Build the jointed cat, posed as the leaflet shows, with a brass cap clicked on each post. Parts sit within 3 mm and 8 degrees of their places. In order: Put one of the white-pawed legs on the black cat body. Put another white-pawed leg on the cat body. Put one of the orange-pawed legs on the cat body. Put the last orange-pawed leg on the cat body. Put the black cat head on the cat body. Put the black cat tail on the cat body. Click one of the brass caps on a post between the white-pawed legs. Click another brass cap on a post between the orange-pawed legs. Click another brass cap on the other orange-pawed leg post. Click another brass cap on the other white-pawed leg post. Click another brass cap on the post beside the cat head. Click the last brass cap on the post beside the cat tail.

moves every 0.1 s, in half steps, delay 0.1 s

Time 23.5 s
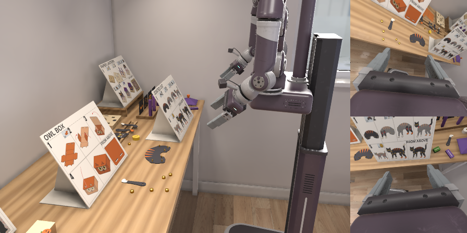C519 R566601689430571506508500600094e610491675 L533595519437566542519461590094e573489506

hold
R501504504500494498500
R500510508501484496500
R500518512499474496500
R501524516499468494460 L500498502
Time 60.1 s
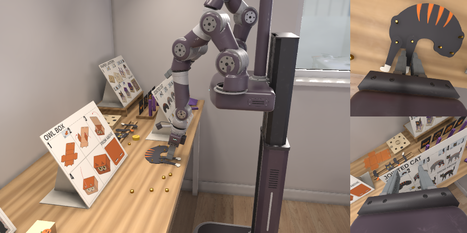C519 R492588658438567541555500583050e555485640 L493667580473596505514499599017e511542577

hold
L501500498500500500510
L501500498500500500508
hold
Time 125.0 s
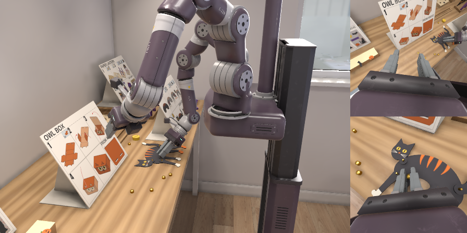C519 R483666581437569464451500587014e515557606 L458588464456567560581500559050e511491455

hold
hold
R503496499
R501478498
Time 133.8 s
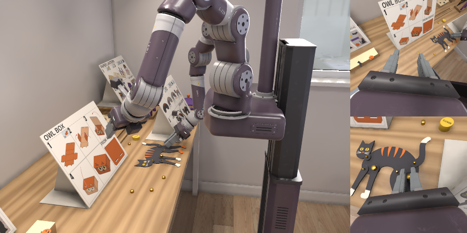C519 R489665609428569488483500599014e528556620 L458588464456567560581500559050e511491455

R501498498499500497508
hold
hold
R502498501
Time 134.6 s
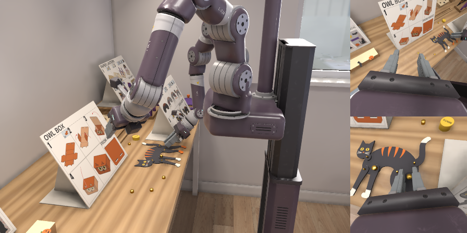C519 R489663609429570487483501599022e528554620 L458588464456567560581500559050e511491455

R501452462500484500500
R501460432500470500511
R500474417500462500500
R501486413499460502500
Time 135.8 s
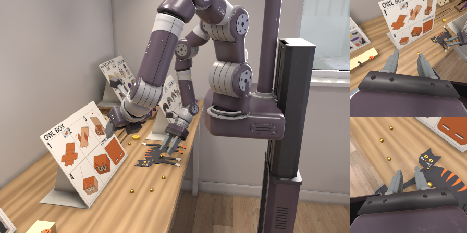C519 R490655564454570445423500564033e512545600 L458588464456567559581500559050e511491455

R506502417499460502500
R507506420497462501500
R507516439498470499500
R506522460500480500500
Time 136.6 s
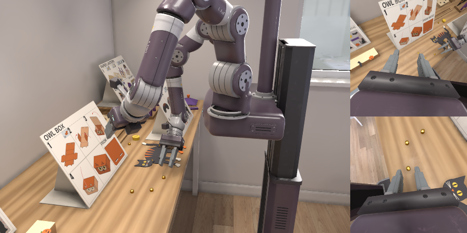C519 R491659544475570433406500535033e504549583 L458588464456567560581500559050e511491455

R501500496
R497508480499500502500
R493518461
R491522461
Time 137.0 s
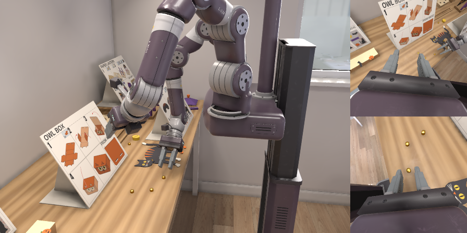C519 R490660541475570433406500535033e504550581 L458588464456567560581500559050e511491455

R494520470497500501500
R497516484
R499512496
R501508503
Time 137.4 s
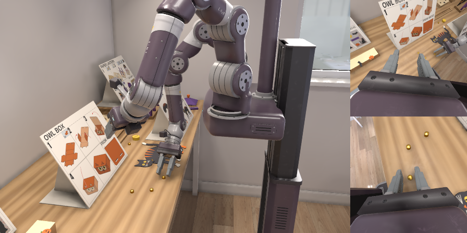C519 R488665535475569432406500535033e503556575 L458588464456567560581500559050e511491455

R501506503
R502504501
R502504501
hold
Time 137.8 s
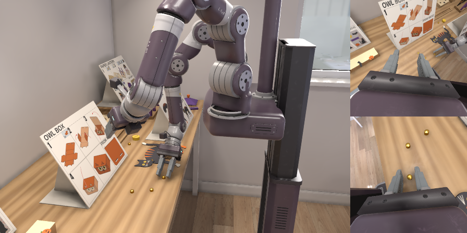C519 R488666535475569432406500535033e503557575 L458588464456567560581500559050e511491455

hold
R502498501500500500467
hold
hold
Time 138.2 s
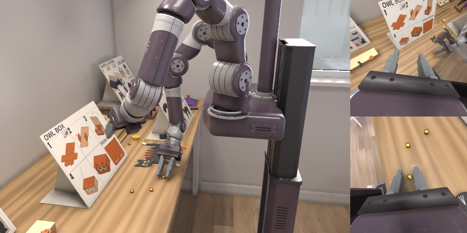C519 R488667535475569432406500535014e503557575 L458588464456567560581500559050e511491455

hold
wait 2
R502474507500502500500
R503452516500506500500
R500450540500518500500
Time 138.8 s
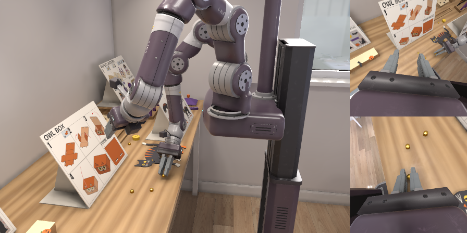C519 R488663536474569433407500536014e503555575 L457588464456567560581500559050e511491455

R498460565500530500500
R496470582500538500500
R498480584500540500500
R497488586500540500500
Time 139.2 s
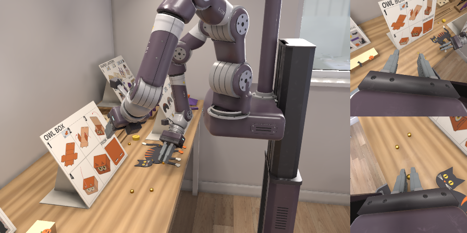C519 R488656549460569440417500555014e506547584 L458588464456567560581500559050e511491455

R497494586500540500500
R495496585502540501500
R499498585502540501500
R499500587501540498500
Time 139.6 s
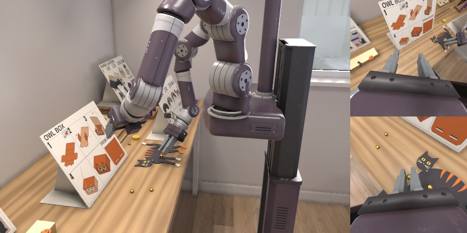C519 R486654567444569453436500577014e512545596 L458588464456567560581500559050e511491455

R499502587501540498500e523504549
R498504589502540501500e520506545
R498506589502540501500e524506538
R500510589500542500500e527508531
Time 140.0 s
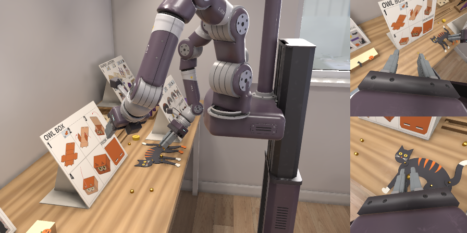C519 R486655585434569471459500591014e517546606 L458588464456567560581500559050e511491455

R500516583500538500500e525514524 Le499498497
R503528558503528499500
R503536533503516499500
R502526513
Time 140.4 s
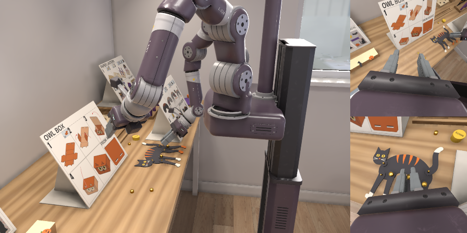C519 R486659599429569486481500598014e522549612 L458588464456567560581500559050e511491455

hold
hold
hold
hold
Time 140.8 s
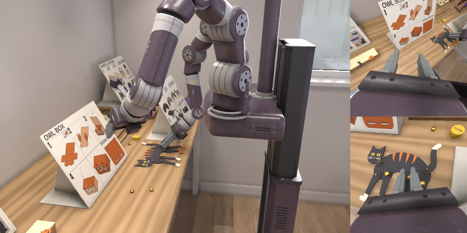C519 R486662600429569488483500599014e522553612 L458588464456567560581500559050e511491455

R502504501
R500508500
R500508500
R500506500
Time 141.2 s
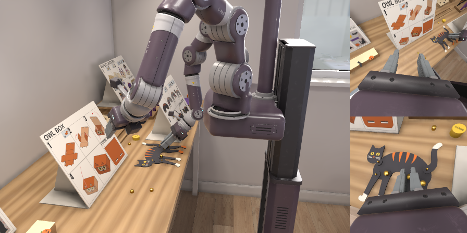C519 R486663600429569488483500599014e522554612 L458588464456567560581500559050e511491455

R502504501
R502504501
R502504501
R502504501
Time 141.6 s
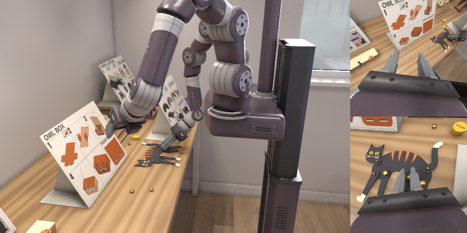C519 R485664600429569488483500599014e522555612 L458588464456567560581500559050e511491455

R502504501
R500504500
R500504500
R500508500
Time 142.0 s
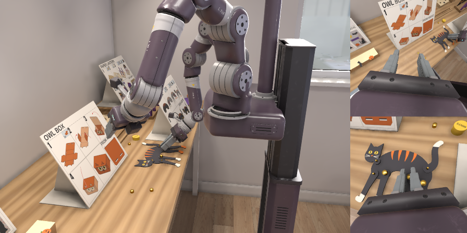C519 R486665600429569488483500599014e522556612 L458588464456567560581500559050e511491455

R500510500
R500510500
R502510501
hold
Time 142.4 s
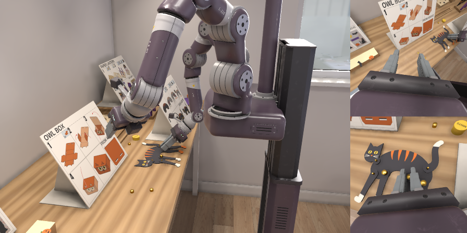C519 R486665600428568488483499599014e522557613 L458588464456567560581500559050e511491455

hold
hold
R500502500
R500500500499502497510
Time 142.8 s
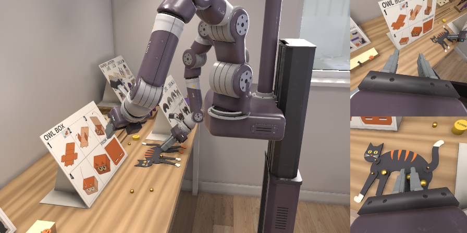C519 R486666600428568488483499599014e522557613 L458588464456567560581500559050e511491455

R502498501498502499508
R503498499500500500500
R503498499
R501494498
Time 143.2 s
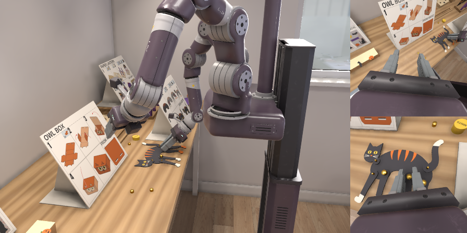C519 R486666600429569488483500599022e522557612 L458588464456567560581500559050e511491455

R501474498
R501456490500496500500
R498452457500484500500
R493460419500470500511
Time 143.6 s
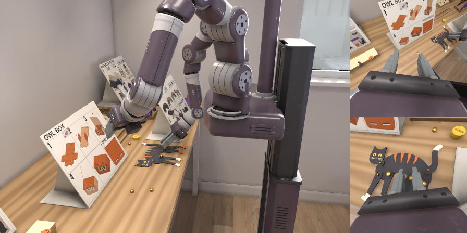C519 R485660598429569487481500598022e522552612 L458588464456567560581500559050e511491455

R491474399500462500500
R492486393497460501500
R494492392497460501500
R495494394499460502500
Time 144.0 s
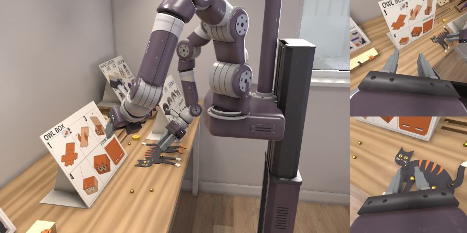C519 R483655578435569469456500590033e515546601 L458588464456567560581500559050e511491455

R495496394500460500500
R496498392498460499500
R496498392497458501500
R498498393497458501500
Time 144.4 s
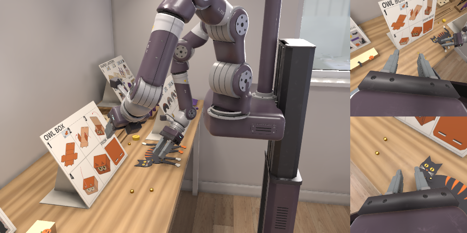C519 R482655556447570452433500575033e509545586 L458588464456567559581500559050e511491455

R497500395498460499500
R498502397498460499500
R498502397497460501500
R499506402498462499500
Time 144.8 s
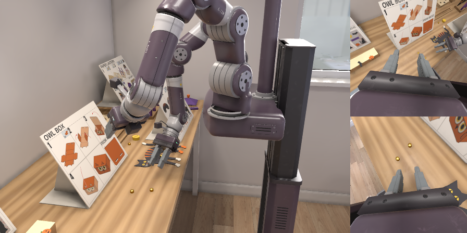C519 R481655534462570439415500552033e505545571 L458588464456567559581500559050e511491455

R499514425500470500500
R501522456500480500500
R502516482
hold
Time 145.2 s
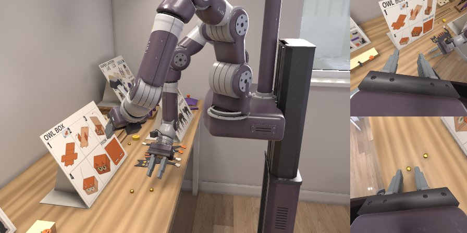C519 R480659520475570433407500536033e503549562 L458588463456567560581500559050e511491455

hold
hold
R496508482499498502500
R490518462
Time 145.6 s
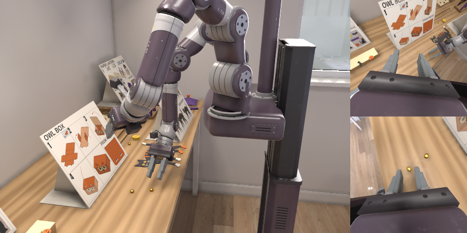C519 R480659520475570433407500536033e503550561 L458588464456567560581500559050e511491455

R488522462
R490518473
R496516488
R501512498
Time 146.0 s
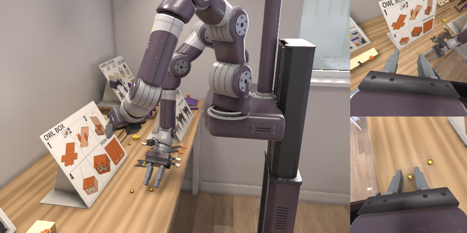C519 R477664513475569432406500535033e503555556 L458588463456567560581500559050e511491455

R504508501
R502506501
R502504501
R502502501
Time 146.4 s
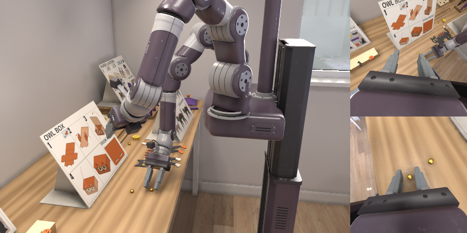C519 R477666512475569433406500535033e503557555 L458588464456567560581500559050e511491455

R501500503
R501500503
hold
R502498501500500500467
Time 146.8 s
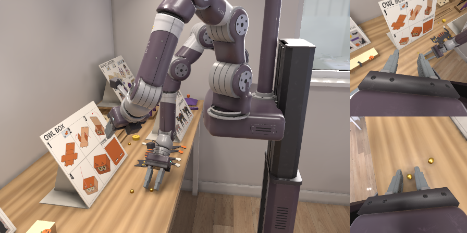C519 R477667513475569433406500535033e503558556 L458588464456567560581500559050e511491455

hold
hold
hold
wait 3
R502476505
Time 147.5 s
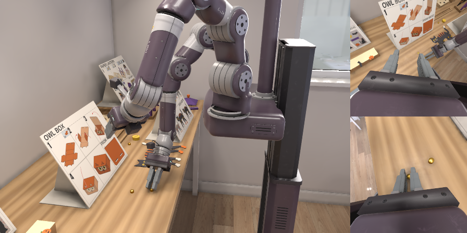C519 R477667513475569433406500535014e503558555 L458588464456567560581500559050e511491455

R504454514
R507448545500506500500
R512454579498514499500
R514466603498518499500
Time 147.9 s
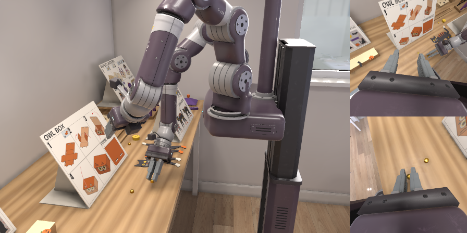C519 R479657521472569434408500539014e503548562 L458588463456567560581500559050e511491455

R512478608500518500500
R513490611500518500500
R513496611500520500500
R515502612500520500500
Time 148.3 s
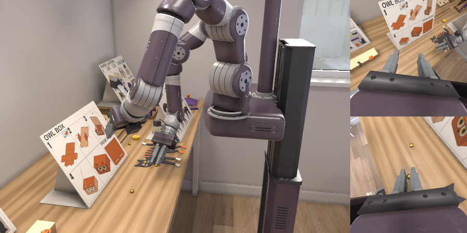C519 R481654541464569437413500549014e504545575 L458588464456567560581500559050e511491455

R515504614502520501500
R515512612503520499500
R514520603501518498500
R510530572500512500500
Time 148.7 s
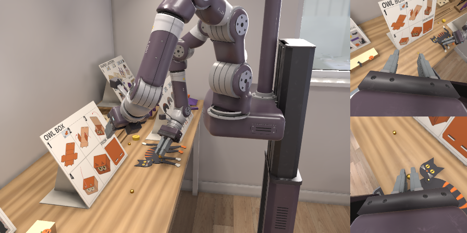C519 R484656564456569442421500561014e508546596 L458588464456567560581500559050e511491455

R506536536502506501500
R504526512
R501508503503502499500
R502500501
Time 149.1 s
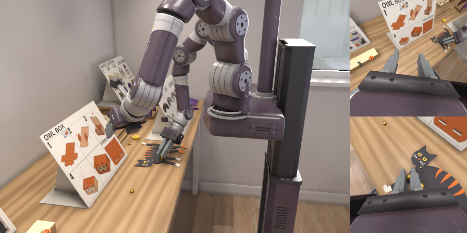C519 R484661571453569445423500564014e510552604 L458588464456567560581500559050e511491455

hold
hold
R501502503
R501508504
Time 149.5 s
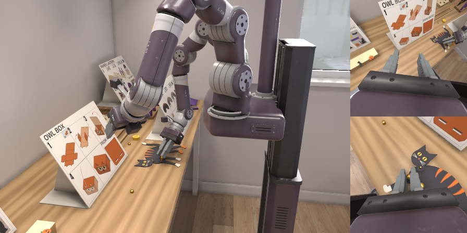C519 R485662571453569445424500565014e510552604 L458588464456567560581500559050e511491455

R501508504
R499506502
R502504501
R502504501
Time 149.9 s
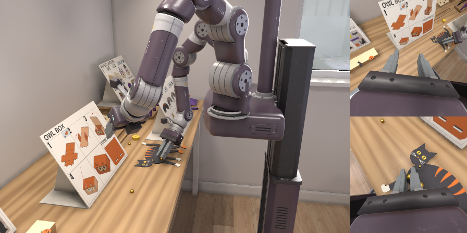C519 R484663572453569445424500565014e510554604 L458588464456567560581500559050e511491455

R502504501
R503504499
R503504499
R502504501
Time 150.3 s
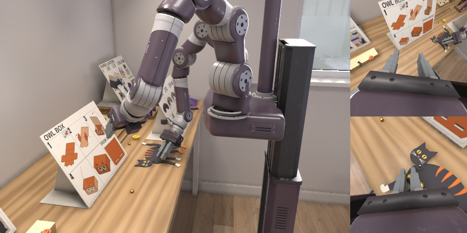C519 R484665571453569445424500565014e510555604 L458588464456567560581500559050e511491455

R502506501
R502508501
R502510501
R502512501
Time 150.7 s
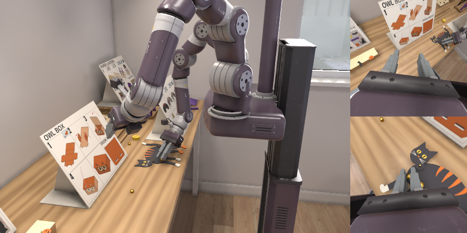C519 R484665571453569445424500565014e510556605 L458588464456567560581500559050e511491455

hold
hold
hold
R502502501
R502498501501500498510
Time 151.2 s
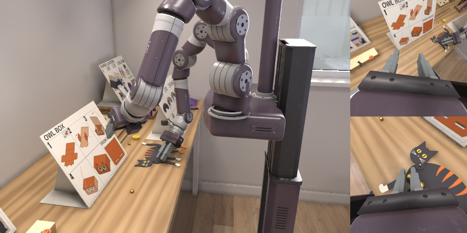C519 R484666571453569445424500565014e510557605 L458588464456567560581500559050e511491455

R502498501500500500508
R502498501500500500500
hold
R503494499
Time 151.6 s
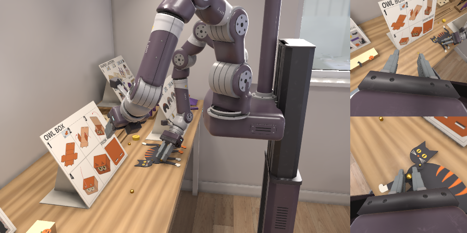C519 R484666572453569445424500565022e510556605 L458588464456567560581500559050e511491455

R503476499
R500458494
R487452464499500502500
R474456431497500501511
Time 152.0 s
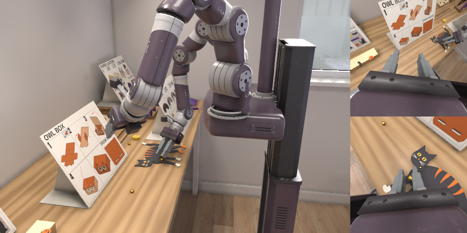C519 R484660570453569445424500565022e510552604 L458588464456567560581500559050e511491455

R469468408497500503500
R465482401497500503500
R464490398495500502500
R464494400494500504500
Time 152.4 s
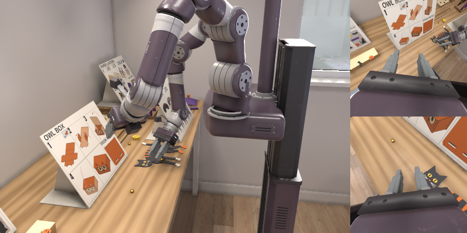C519 R477655551452568444424500565033e506546586 L458588464456567560581500559050e511491455

R464498400e504510410
R466500399497500503500e513514416 Le499500497
R465502401495500502500e512518424 Le495498496
R467506408495500502500e514524437 Le493498495
